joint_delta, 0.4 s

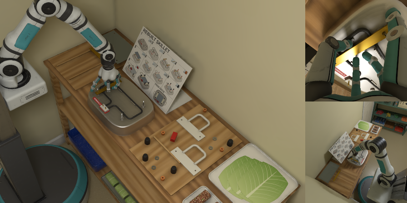R joints 21 31 118 3 31 67, 483 -157 81, -1 3 -100, -2 -100 -3, 32, tips 0 -26 147, 89 -29 145, 14 18 146, -14 19 147, -90 -29 145. Torso joints 774. Base. Camera -261 -1354 1556, 44 49 -75, 77 -63 4

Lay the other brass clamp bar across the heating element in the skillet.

R451468496496537481505t500499500i517494490m502503500r498502500l485495491 B500500500
